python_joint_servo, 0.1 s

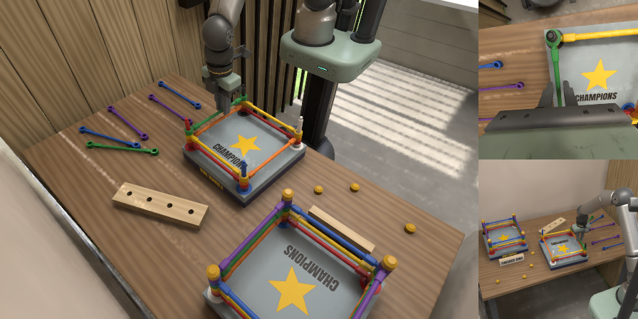R joints 4 36 9 102 -8 42 12, 562 27 118, 0 0 -100, 5 100 0, 20. Torso joints 506. Base. Camera 1035 531 654, -49 -46 -74, -67 74 -2
arm.servo_j([0.061, 0.629, 0.150, 1.782, -0.136, 0.739, 0.216])
arm.gripper.move(0.020)
torso.move(0.506)
base.move(0.000, 0.000, 0.000)

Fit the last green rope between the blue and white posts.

arm.servo_j([0.064, 0.624, 0.151, 1.779, -0.135, 0.746, 0.213])
